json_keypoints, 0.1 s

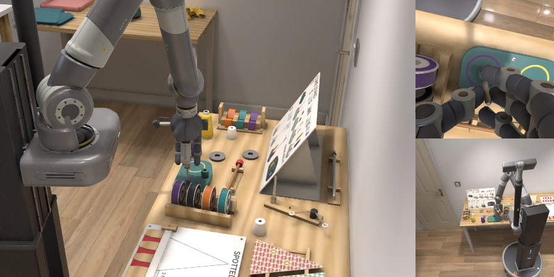R 347 247 111, 0 6 -100, 4 100 6, 3, tips 0 -11 175, 30 4 175, 0 15 178, -30 3 175. Base. Camera 418 -1145 1010, 0 86 -51, 100 1 1
{"arm": {"points": [346.5, 239.6, 230.6, 346.6, 236.0, 110.1, 347.5, 258.6, 111.5], "thumb": [0.0, -11.0, 174.8], "index": [30.3, 3.7, 175.1], "middle": [0.0, 15.0, 178.4], "ring": [-30.3, 3.0, 175.4]}, "base": [0.0, 0.0, 0.000]}

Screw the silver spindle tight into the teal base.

{"arm": {"points": [341.1, 241.2, 230.5, 339.0, 239.2, 110.1, 349.3, 256.4, 111.3], "thumb": [0.0, -1.9, 170.0], "index": [30.3, 4.0, 174.8], "middle": [0.0, 4.3, 174.9], "ring": [-30.3, 3.5, 175.0]}}
